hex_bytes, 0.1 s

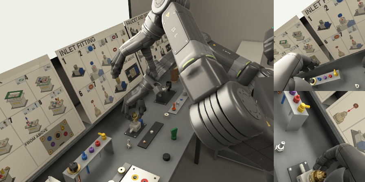R -44 566 748, 1 100 0, -99 1 -12, 23, tips 15 29 124, 24 66 126, 6 68 126, -10 40 64, -21 39 57. L -21 288 601, 0 100 0, 97 0 -23, 96, tips 15 12 123, 21 -106 124, 4 -106 125, -13 -107 122, -28 -104 102. Base. Camera 638, -3 51 86, 100 6 0

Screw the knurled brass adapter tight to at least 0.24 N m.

806804800804802A9BE958008008007FE7F37FA8017F47FC8008007F2800800800800800800800800800000800800800800800800800800800800800800800800800800800800
